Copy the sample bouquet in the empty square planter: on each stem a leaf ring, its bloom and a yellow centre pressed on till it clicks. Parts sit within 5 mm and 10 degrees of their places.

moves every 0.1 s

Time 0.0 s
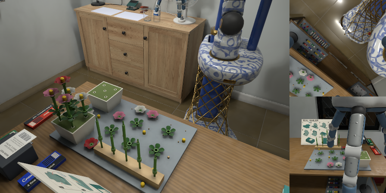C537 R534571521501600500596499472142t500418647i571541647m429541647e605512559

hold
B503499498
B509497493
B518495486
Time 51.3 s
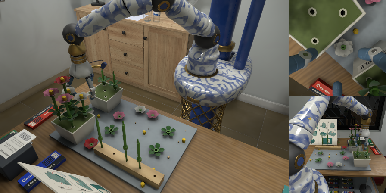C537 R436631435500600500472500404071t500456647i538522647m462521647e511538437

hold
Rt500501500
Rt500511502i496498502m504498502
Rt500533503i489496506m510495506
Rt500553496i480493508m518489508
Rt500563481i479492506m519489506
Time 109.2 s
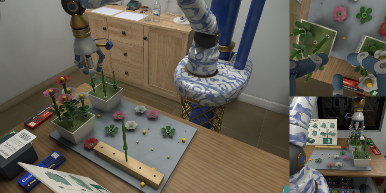C537 R449603428506600506431509428035t500475647i522513646m478513646e524527435

R500508499
hold
R500500500500500500500
hold
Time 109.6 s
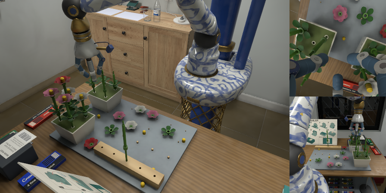C537 R449605428506600506432509427035t500475647i522513646m478513646e524528435

hold
Rt500508501i498500502m501499502
Rt500527499i499502506m503498506
Rt500546491i493500507m501499509
Rt500546485i491499506m506495506
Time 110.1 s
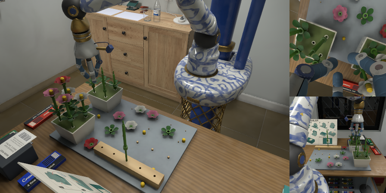C537 R449605428506600506432509427018t500500647i521515652m478513653e524528435

Rt500531486
Rm506496500
Rt500506495m504498500
Rt500504496m502499500
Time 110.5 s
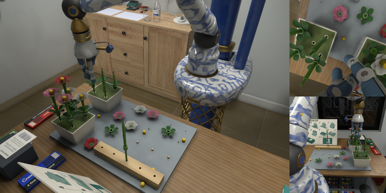C537 R449605428506600506432509427029t500531632i513513655m483509656e524528435

Ri509500500m494505500
Rm494504501
Rm494504500
Ri507503500m493504500
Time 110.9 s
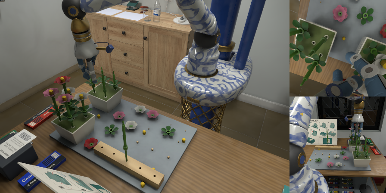C537 R449605428506600506432509427039t500534630i521512655m479512656e524528435

Ri507504499m493504500
Ri507504499m493504500
Ri507504499m493504499
Ri507504499m494504499
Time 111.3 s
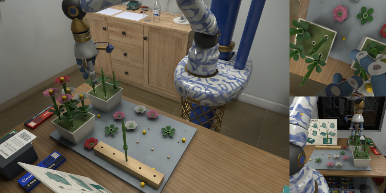C537 R449605428506600506432509427048t500534630i527516654m473516656e524528435

Ri506503498m494504499
Ri503501498m494504498
Ri499499498
Ri496498498m499500498
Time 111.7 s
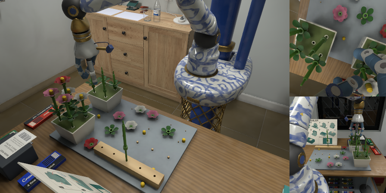C537 R449605428506600506432509427058t500534630i532518652m465520654e524528435

Ri495498498m503498498
R500501500i495498498m504497498
R500510500i496498497m505497498
R500522500i496498497m505497498
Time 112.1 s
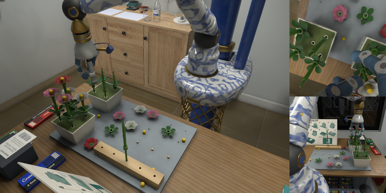C537 R449607428506600506432509427050t500533630i526516649m469518651e524528435

R500534500i497498497m505497498
R500543500m504498497e494514490
R500546500m504498497e493516489
R500546500m503498497e491516491
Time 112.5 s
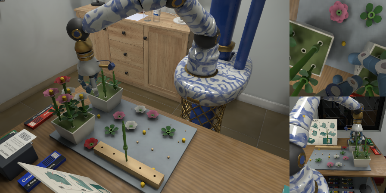C537 R449625428507600507432509427043t500534630i523514646m475514648e520534431

R500546501e490517492
R501543500e490517493
R501534500e492514495
R500523500e495510496
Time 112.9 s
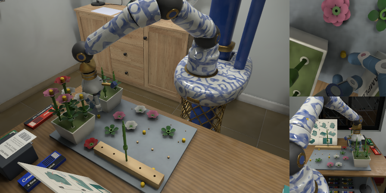C537 R449643428507600507432510427042t500534630i523514646m477513646e516542428

R500512501
hold
hold
hold
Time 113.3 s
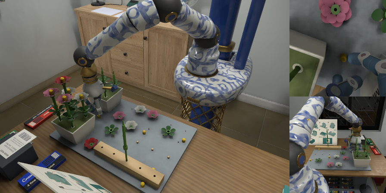C537 R449647428506600507432509427042t500534630i523514646m477513646e515543427

R500508499
R500517500
R500519500
R500515500
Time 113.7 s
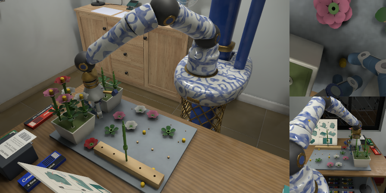C537 R449652428506600507432509427042t500534630i523514646m477513646e513546426

R500508501
R500502500
hold
hold
Ri498498501m503499501
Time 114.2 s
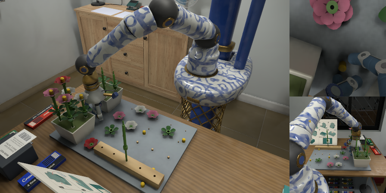C537 R449655428506600507432509427042t500534630i523514646m477513646e513547426

hold
Ri498499501
Ri497499501m502498501
Rm502498501
Ri497499501m502498500
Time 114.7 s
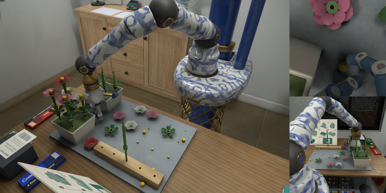C537 R449654428506600507432509427037t500534630i520512648m480511648e513547426

Ri498498500m503499500
Ri498498500m503499500
Ri498498500
Ri497499500m503498500
Ri497499500
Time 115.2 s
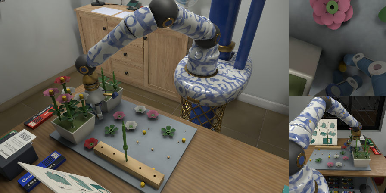C537 R449654428506600507432509427032t500534630i517510648m484510648e513547426

Ri497499500m503498500
Ri497498500m503498500
hold
Ri497498500m503498500
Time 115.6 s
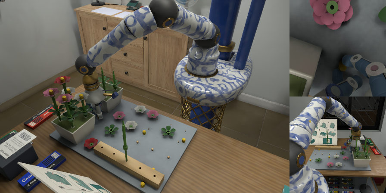C537 R449654428506600507432509427027t500534630i514508649m487507648e513547426

Ri497498500m503499500
Ri496499499m503499500
Ri495499499m504499499
Rm505499499
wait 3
R500492500
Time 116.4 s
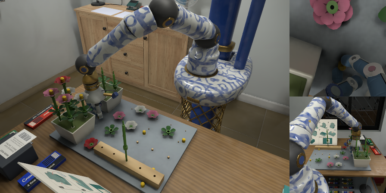C537 R449654428506600507432509427026t500534630i513507649m488506649e513547426

R500484500
R500482501
R500482501500499500500
R500478500
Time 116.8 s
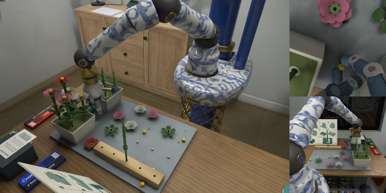C537 R449647428506600506433509427026t500534630i513507649m488506649e515543427

R501473499
R505469498500499500500e513485502
R511466495500498500500e518482501
R522474491500496500500
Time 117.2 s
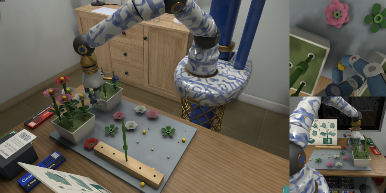C537 R451634427505600506434508425026t500534630i513507650m488506649e521536429

R530486488500494499500
R534499482501492499500
R535509477501491500500
R529513470500490500500
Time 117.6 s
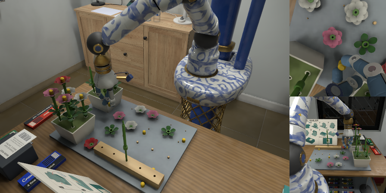C537 R465632419504600507443508418026t500534630i513507650m488506649e532529427

R522514464500489499500
R512513461500491499500
R503512463500493500500e501517482
R499512468500493500500e498519483
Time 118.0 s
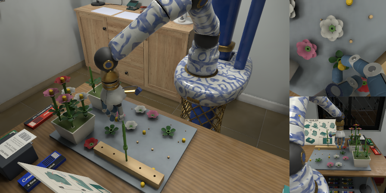C537 R471638403504600508455509411026t500534630i513507650m488506649e535534421

R498513472499494500500
R498518479499496500500
R499523486499497500500
R499524492
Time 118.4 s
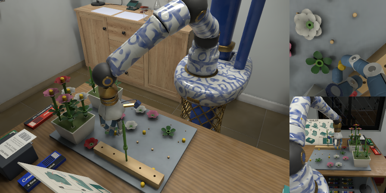C537 R470646393504600508462509408026t500534630i513507650m488506649e532542416

R500522498
R500517501
R501512501
R500507500
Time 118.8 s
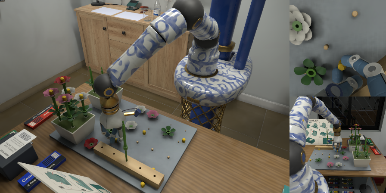C537 R470654393504600508462509408026t500534630i513507650m488506649e530546414

hold
hold
Ri503501500m497501500
hold
Ri502502500m498502500
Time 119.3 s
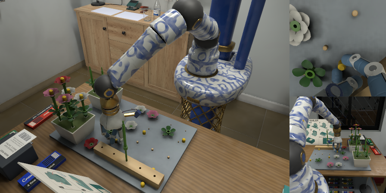C537 R470654392504600508462509408027t500534630i515507649m487506649e530546414

Ri502502500m498502500
Ri502502500m498502500
Ri502502500m498502500
Ri502502500m498502500
Ri502502500m498502500
Ri502502500m498502500
Ri502502500m497501500
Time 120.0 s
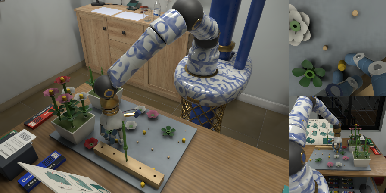C537 R470655392504600508462509408035t500534630i519511649m482510649e530546414

Ri503501500m497501500
Ri503501499m497501500
R500498500i503501499m498502500
R500491499i502502499m498502499
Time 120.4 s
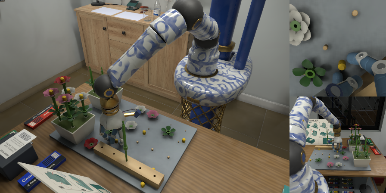C537 R470654392504600508462509408039t500534630i522513648m479512649e530546414

R500484499i501501499m498502499
R500482499i500500499m497501499
R499484499i499499499m499500499
R499491499
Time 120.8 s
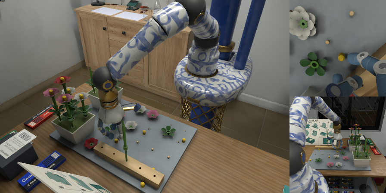C537 R470647392504600508462508408041t500534630i522513647m477513648e531542416

Rm501499499
R500500500
hold
Rt500499501
Rt500485511i506504502m493504502
Rt500453525i522513505m477514505
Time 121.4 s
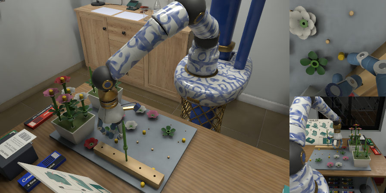C537 R470647392504600508462509408039t500530633i523513648m477513647e531542416

Rt500422524i537521503m461523503
Rt500404505i539523497m462522498
Ri529517494m471517494
Rm485509495
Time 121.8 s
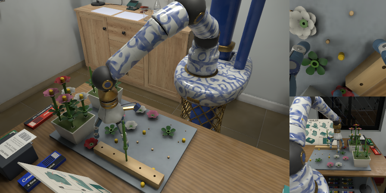C537 R470647392504600508462509408128t500431652i564537649m436537649e531542416

Rt500487495
hold
R502500500t500502499i498499500m502499500
R510499502500503501500t500509499i493496500m507496500
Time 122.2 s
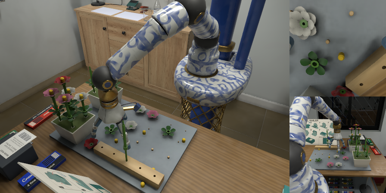C537 R470647392504600508462509408142t500419647i570540647m430541647e531542416

R521499505500507501500t500512500i490494500m510494500e518489499
R533499507499511501500t500510500i490494500m510494500e526483500
R541500508498513501500t500508500i491494500m509494500
R545499510498515502500i490494500m509494500
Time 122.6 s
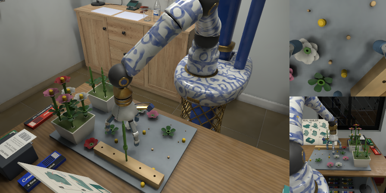C537 R484647394503600505448506415117t500433647i558533647m442533647e542534416

R547499510499515501500t500505500i490494500m510495500
R547500509499515501500t500505500i490495500m510495500
R545500510499514501500t500507500i490494500m510495500
R545499510498514500500t500508500i490494500m510494500
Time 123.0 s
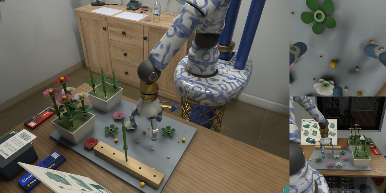C537 R504647399500600502430502429095t500440647i546526647m454527647e555525421

R542499509498514500500t500509500i491495500m509494500
R533500507499511500500t500509500i496498500m504497500
R523500505500507500500t500508500i497498500m504498500e516496505
R512500502t500508500e510499502
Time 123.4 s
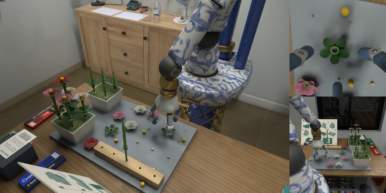C537 R519646402500600500419500442076t500451647i538522647m461522647e565520426

R503500501500501499500t500505500e503500500
R499500500t500501500i499499500e499500499
Rt500504499i494497499m506496499
Rt500502500i499500500m500500499
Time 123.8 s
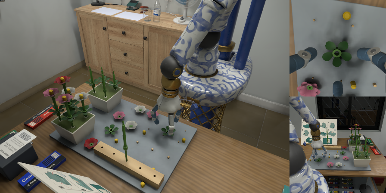C537 R520646402500600500418500442069t500456647i536520647m464521647e565520426

Rt500502500i501501500m499500500
hold
hold
hold
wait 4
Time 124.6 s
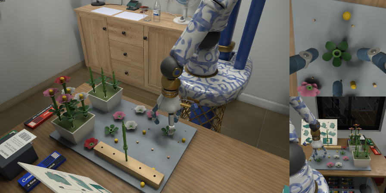C537 R520646402500600500418500442068t500458647i537521647m463521647e565520426

R500504500t500505500i496497500m505498500
R500509501
R500513501t500505500i495497500m505498500
R500514501t500505500i495498500m505497500
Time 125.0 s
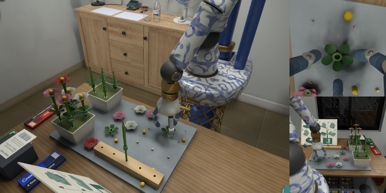C537 R520651402500600500418500442058t500463647i533518647m468519647e564522423

R500512501t500505500i495498500m505497500
R500509501t500505500i495497500m505497500
R500505501t500505500i495497500m505497500
Rt500505500i495497500m505497500
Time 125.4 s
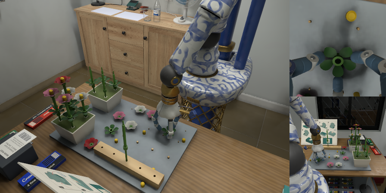C537 R520654402500600500418500442046t500469647i527516647m474516647e561524421

Rt500505500i495497500m505497500
Rt500502499i497499499m503498499
Rt500503499i496498498m504497498
hold
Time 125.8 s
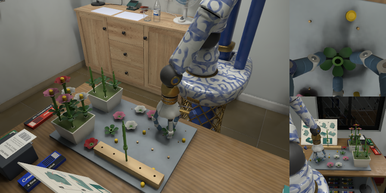C537 R520654402500600500418500442043t500470647i526515647m474515647e561524421

hold
R499488500i497499499m504498499
R497474501500499500500t500502499
R491463505500496500500i498499499m503499499
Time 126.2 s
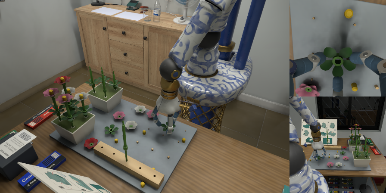C537 R519646403500600500419500441044t500470647i526515646m474515647e563521425

R482458509501493500500
R472461513501490500500i498499500
R465467516501488500500t500501500
R461469519501487500500m502498499e487493515
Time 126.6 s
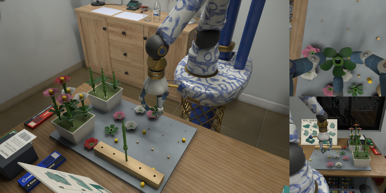C537 R506630409501600500430500429044t500470647i527515647m475515647e561514436

R461471519501487500500e487495512
R461471519500487501500e485496511
R460471519500486500500i498500499
R461471519501486500500
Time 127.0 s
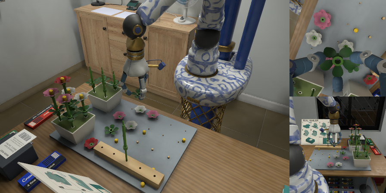C537 R489617418501600499446500416044t500470647i526515647m474515647e554512441

R461472519501487501500
R461472519501487501500
R461471519500486500500
R461471518500487500500
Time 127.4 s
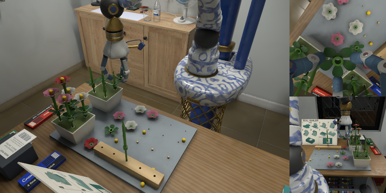C537 R471604426501600500465500406044t500470647i526515646m474515647e546512444

R461472518500487500500
R462472518500487500500
R463473518500487501500e477510499
R470479514500489501500
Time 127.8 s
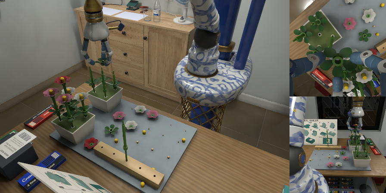C537 R455592434500600500485500401044t500470647i526515646m474515647e536516445

R480486509500493500500
R489492505500497500500
hold
hold
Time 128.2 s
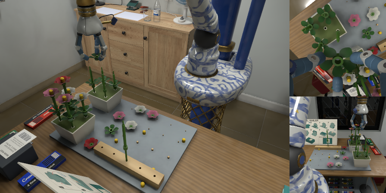C537 R451589436501600500489500401044t500470647i526515646m474515647e531518445

Ri499499500m503500499
R501501500t500503499i498498500m504499499
R503508501i497498499
R505516502i496498499m504498499
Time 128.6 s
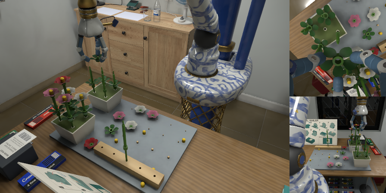C537 R452591436501600500489500401044t500470647i527515647m475516646e531517445

R506521502
R506523502m504497499
R504521501i496499499
R501516501
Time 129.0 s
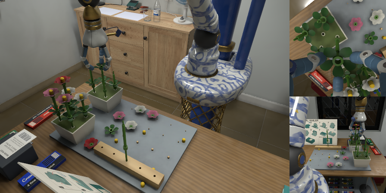C537 R454601437501600500489500401044t500470647i526515647m475515647e532518444

R500513501
R500511500
R500506500
hold
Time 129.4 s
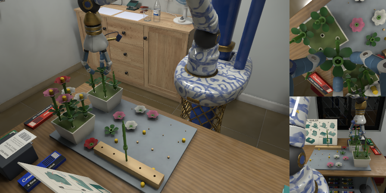C537 R454605437501600500489500401044t500470647i526515647m475515647e531518444

hold
R500500500
R500501500
R500502500
R500503500
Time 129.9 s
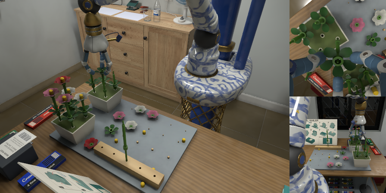C537 R454605437501600500489500401044t500470647i526515647m475515647e531518444

R499503500
R499502500
R499502500
hold
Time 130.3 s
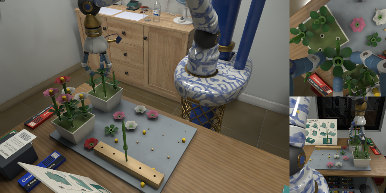C537 R453607437501600500489500401044t500470647i526515647m475515647e530519443

hold
R500500500
hold
R500501500
R501508500
R501517501
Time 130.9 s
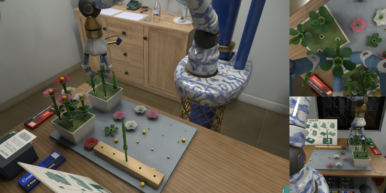C537 R454609437501600500489500401044t500470647i526515647m475515647e530519443

R501522501
R501524500
R500524500
R500522500e494508492
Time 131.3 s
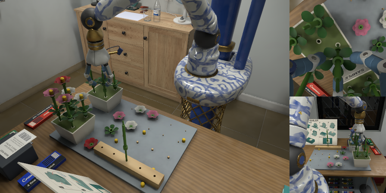C537 R454620437501600500489500401044t500470647i526515647m475515647e527522441

R500517500
R500511500
R500506501
hold
